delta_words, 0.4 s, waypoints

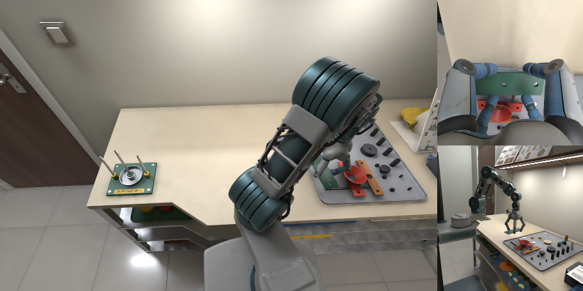R 373 641 418, 1 100 0, 58 -1 81, 73, tips 0 -45 157, 45 0 157, 0 47 157, -47 0 157. Base. Head -3 52. Camera 730, 0 78 62, 100 0 0

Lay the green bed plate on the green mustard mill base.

R left 141 up 46 near 2 ccw 16 close 14t500513497i480500494m499477494r523500494 B500500500 E500500
